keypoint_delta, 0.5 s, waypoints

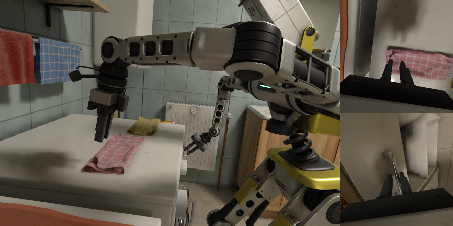R 147 502 1218, -71 70 7, 69 72 -6, 20. L -158 183 509, -18 98 2, 13 0 99, 20. Base. Camera 1120, 2 22 98, 100 -8 0

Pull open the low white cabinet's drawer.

R502500500514514499486486502 B500500500
